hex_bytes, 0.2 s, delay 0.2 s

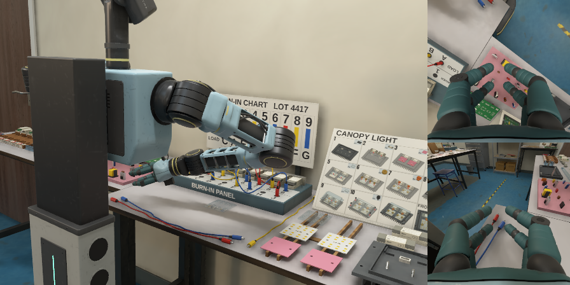R -245 406 1262, -91 33 24, 25 -1 97, 21, tips 19 -19 131, 19 18 131, -19 19 131, -19 -18 131. L -362 271 1509, 0 98 -21, -100 0 1, 16, tips 19 16 131, 19 -16 131, -19 -16 131, -19 16 131. Base. Camera 504, 1 22 98, 100 -3 0

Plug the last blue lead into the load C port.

7997FC84D7FF819807D03800800800800800800800800800800800800800800800800800800DBA800800800800800800800800800800800800800800800
